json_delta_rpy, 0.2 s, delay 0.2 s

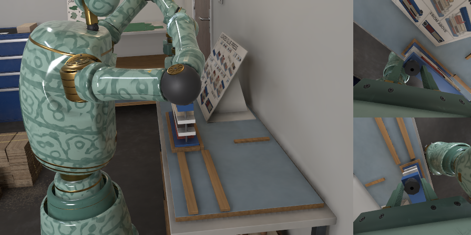R 401 -155 195, -1 0 -100, -99 14 1, 46. L 407 102 198, -1 -1 -100, 46 -89 0, 46. Base. Camera 279 -1198 572, 8 92 -39, 99 -11 -5

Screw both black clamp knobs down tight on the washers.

{"right": {"position": {"x": -0.4, "y": 0.1, "z": 0.3}, "rotation": {"roll": 0.1, "pitch": -0.1, "yaw": 3.7}}, "left": {"position": {"x": 0.2, "y": 0.2, "z": 0.1}, "rotation": {"roll": -0.2, "pitch": 0.0, "yaw": 3.8}}}
